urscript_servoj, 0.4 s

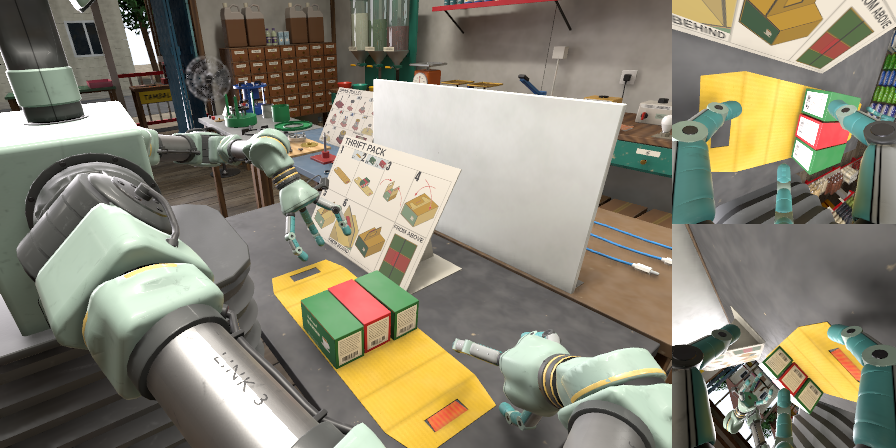R joints 41 74 -54 92 -71 61 -28, 484 -351 76, 32 71 -63, -92 7 -39, 108, tips 0 -62 146, 54 31 146, -53 31 146. L joints 65 48 -72 130 -133 79 11, 429 85 106, 23 -51 -83, 64 -57 52, 107, tips 0 63 147, 53 -30 147, -53 -31 147. Torso joints 366. Base. Camera 71 -599 532, 45 78 -44, 85 -52 -4
servoj([0.7141, 1.2907, -0.9410, 1.6122, -1.2334, 1.0663, -0.4909]) # right
rq_move(61) # right
set_thumb([0.000, -0.062, 0.146]) # right
set_index([0.054, 0.031, 0.146]) # right
set_middle([-0.053, 0.031, 0.146]) # right
servoj([1.1302, 0.8365, -1.2554, 2.2628, -2.3297, 1.3707, 0.1984]) # left
rq_move(63) # left
set_thumb([0.000, 0.063, 0.147]) # left
set_index([0.053, -0.030, 0.147]) # left
set_middle([-0.053, -0.031, 0.147]) # left
set_torso([0.366])
set_base([0.000, 0.000, 0.0000])

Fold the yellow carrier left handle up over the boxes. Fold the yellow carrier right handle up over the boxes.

servoj([0.7148, 1.2896, -0.9413, 1.6106, -1.2342, 1.0676, -0.4915]) # right
set_middle([-0.054, 0.031, 0.146]) # right
servoj([0.8243, 1.0602, -1.0010, 2.1649, -2.0294, 1.0190, 0.3849]) # left
rq_move(61) # left
set_thumb([0.000, 0.062, 0.147]) # left
set_index([0.054, -0.031, 0.147]) # left
set_middle([-0.054, -0.031, 0.147]) # left
set_base([0.000, 0.000, 0.0001])
